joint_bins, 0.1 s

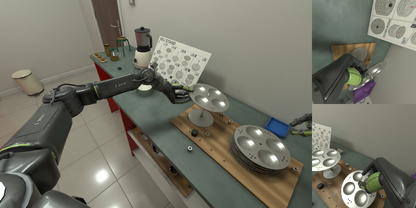R joints 75 84 -65 121 80 -53 67, 469 -289 222, 15 54 -83, 96 -26 0, 10, tips 15 29 124, 15 64 125, 7 43 74, -10 40 66, -21 39 60. L joints 74 40 -76 85 -73 42 -48, 601 39 176, 28 -96 5, -17 0 98, 0, tips 16 -42 124, 22 -54 125, 3 -52 124, -12 -50 121, -27 -51 109. Torso joints 430. Base. Camera 100 27 545, 68 25 -68, 34 -94 0

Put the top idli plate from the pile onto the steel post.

135 119 118 121 125 129 126 43 128 128 128 128 128 128 128 128 128 128 128 128 128 128 128 125 127 126 126 127 127 126 0 128 128 128 128 128 128 128 127 129 128 128 128 128 128 128 128 128 128 128
